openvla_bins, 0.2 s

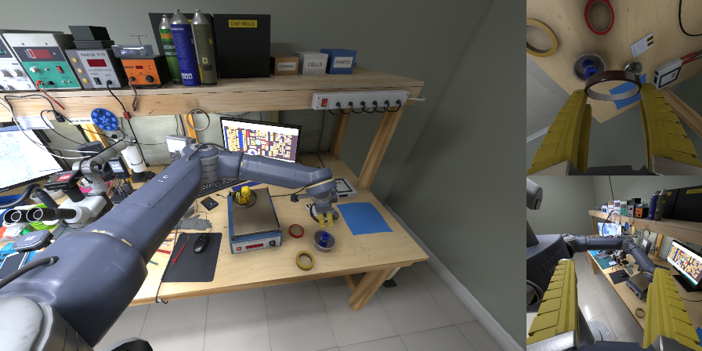R 328 -5 174, -92 -11 37, 38 -43 82, 110. L 242 144 735, 33 53 78, 2 -83 55, 80. Camera 740, 0 -80 -59

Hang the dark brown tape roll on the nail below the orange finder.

128 128 128 128 128 128 255 93 113 121 138 129 149 164
